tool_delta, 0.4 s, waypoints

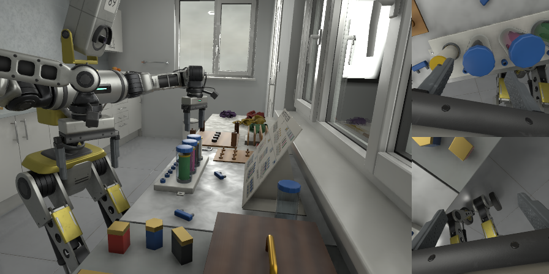R -267 239 626, 0 100 0, -73 0 -68, 110. L -39 230 1106, 1 100 0, -58 1 -82, 80. Base. Camera 420, 1 24 97, 100 -3 0

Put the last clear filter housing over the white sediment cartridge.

R500501500 L500501500 B500500446
